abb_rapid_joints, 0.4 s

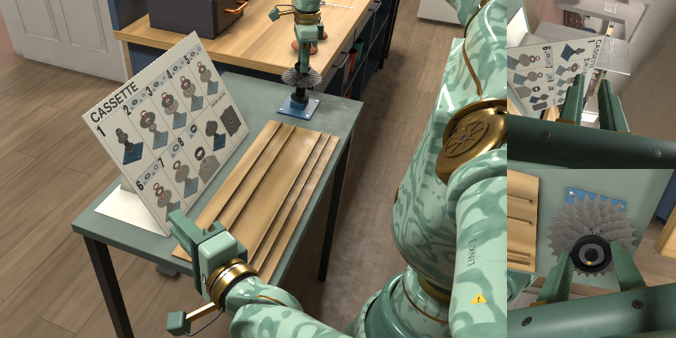R joints 104 61 -108 94 -115 95 -24, 486 -374 144, -1 0 -100, 46 -89 0, 43. L joints 43 99 -77 125 -89 -41 93, 439 353 229, 88 -47 -1, 0 -1 100, 17. Torso joints 367. Base. Camera 152 741 734, 30 -70 -64, -92 -40 1
T_ROB_R: MoveAbsJ [104.1,60.6,-107.9,93.8,-115.0,95.3,-23.7], vmax, fine, tool0;
T_ROB_R: g_MoveTo 43.4;
T_ROB_L: MoveAbsJ [42.9,98.7,-76.8,125.1,-88.8,-41.2,92.5], vmax, fine, tool0;
T_ROB_L: g_MoveTo 17.2;
Set_torso [367.0];
Set_base [0.0,0.0,0.0];

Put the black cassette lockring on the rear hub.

T_ROB_R: MoveAbsJ [100.1,61.0,-102.3,93.7,-118.6,98.7,25.1], vmax, fine, tool0;
T_ROB_R: g_MoveTo 39.3;
